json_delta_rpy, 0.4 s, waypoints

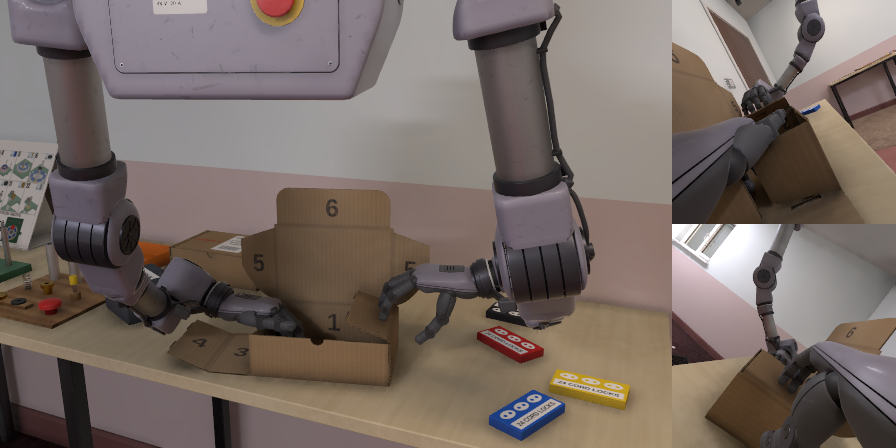R 350 -126 81, -1 55 -83, -1 83 55, 55, tips 15 11 125, 24 82 125, 5 80 125, -14 83 122, -36 84 109. L 334 80 9, -17 -49 -86, -10 87 -48, 0, tips 56 -103 74, 22 -62 125, 5 -75 130, -13 -67 121, -31 -63 110. Base. Camera -650 -213 533, 94 19 -27, 19 -98 -1

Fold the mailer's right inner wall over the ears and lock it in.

{"right": {"position": {"x": -2.4, "y": 30.6, "z": -5.1}, "rotation": {"roll": 0.7, "pitch": 0.0, "yaw": 0.0}, "grip": 0.61, "thumb": {"thumb_x": 0.0, "thumb_y": -0.5, "thumb_z": 0.1}, "index": {"index_x": 0.2, "index_y": 0.8, "index_z": -0.1}, "middle": {"middle_x": 0.0, "middle_y": 5.0, "middle_z": 1.0}, "ring": {"ring_x": -0.4, "ring_y": -0.2, "ring_z": 0.0}, "little": {"little_x": -0.2, "little_y": 0.0, "little_z": 0.0}}, "left": {"position": {"x": -7.4, "y": 6.1, "z": -12.9}, "rotation": {"roll": 1.5, "pitch": 2.3, "yaw": 0.3}, "thumb": {"thumb_x": -0.2, "thumb_y": 0.0, "thumb_z": 0.1}, "index": {"index_x": 0.0, "index_y": 0.1, "index_z": 0.0}, "middle": {"middle_x": 0.0, "middle_y": 13.0, "middle_z": -2.8}, "ring": {"ring_x": 0.4, "ring_y": 10.4, "ring_z": -2.8}, "little": {"little_x": 0.3, "little_y": 0.0, "little_z": 0.0}}, "base": {"forward": 0.0, "left": 0.2, "turn_left": 0.0}}
